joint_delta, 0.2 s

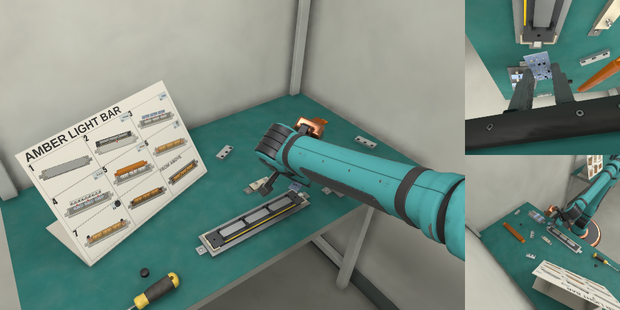R joints 6 -19 129 -37 61 84, 474 -162 86, 15 -54 -83, 97 26 1, 25. Camera 26 399 732, 62 -47 -63, -61 -79 -1

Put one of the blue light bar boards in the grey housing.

R426547487506603705475
